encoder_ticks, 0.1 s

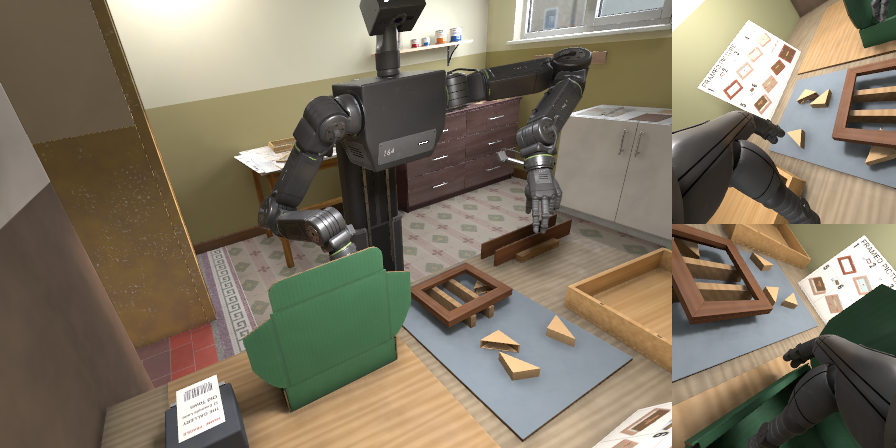R joints -27 28 15 133 -138 74 165, 333 -285 924, -5 -2 -100, 91 42 -5, 81, tips 13 -11 103, 20 89 104, 5 90 105, -9 33 56, -17 32 51. L joints 103 58 -125 132 48 -40 53, 422 137 1025, 0 0 -100, -77 64 0, 81, tips 13 11 103, 20 -89 104, 5 -90 105, -8 -34 56, -18 -33 50. Torso joints 832. Base. Camera 909 -593 1442, -83 36 -43, 46 88 -13
1738,2371,2224,3564,483,2894,3923,81,13,-11,103,20,89,104,5,90,105,-9,33,56,-17,32,51,3223,2708,627,3548,2591,1589,2652,81,13,11,103,20,-89,104,5,-90,105,-8,-34,56,-18,-33,50,832,0,0,2048

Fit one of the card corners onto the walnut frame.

1729,2360,2210,3576,456,2880,3919,78,13,-2,104,20,81,105,5,85,105,-9,33,56,-17,33,50,3218,2696,623,3542,2597,1599,2640,81,13,6,104,20,-81,105,5,-85,105,-8,-34,56,-18,-33,51,832,0,0,2048
